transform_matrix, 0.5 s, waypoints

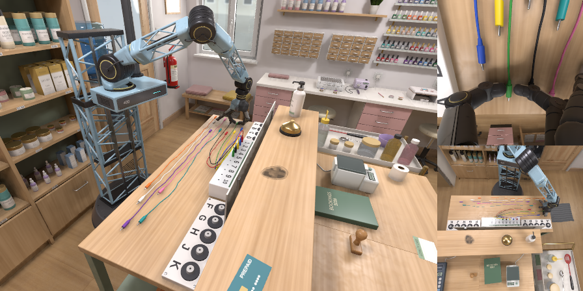R 517 501 8, -6 -1 -100, -97 -23 6, 12, tips 0 -19 158, 30 125 157, 0 17 160, -30 122 159. Camera 1168 -727 682, -46 72 -52, 83 56 4
matrix: 0.231 -0.971 -0.062 0.517 -0.973 -0.231 -0.014 0.501 -0.001 0.063 -0.998 0.008; gripper: 0.012; thumb: 0.000 -0.019 0.158; index: 0.030 0.125 0.157; middle: 0.000 0.017 0.160; ring: -0.030 0.122 0.159

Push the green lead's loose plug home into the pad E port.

matrix: 0.231 -0.971 -0.062 0.517 -0.973 -0.231 -0.014 0.501 -0.001 0.063 -0.998 0.007; gripper: 0.000; thumb: 0.000 -0.016 0.157; index: 0.030 0.124 0.158; middle: 0.000 0.010 0.159; ring: -0.030 0.124 0.157
